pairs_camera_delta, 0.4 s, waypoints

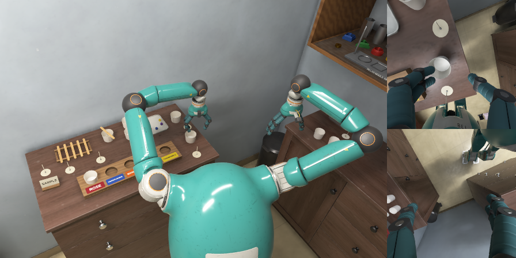R 393 0 1313, -4 72 69, -99 8 -13, 126, tips 0 -75 146, 12 74 147, -12 74 147. L 17 -7 1484, -4 72 69, 99 -6 12, 62, tips 0 40 145, 12 -39 147, -12 -39 147. Base. Camera 1099, 4 -72 -69

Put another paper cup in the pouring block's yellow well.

R: position x=+0 y=+0 z=+0 | L: position x=-28 y=+6 z=+6 rotation rx=-0.5 ry=+0.2 rz=+0.5 grip=+1 thumb thumb_x=+0 thumb_y=-1 thumb_z=+0 index index_x=+0 index_y=+0 index_z=+0 middle middle_x=+0 middle_y=+0 middle_z=+0 | base forward=+0 left=+0 turn_left=+0.0
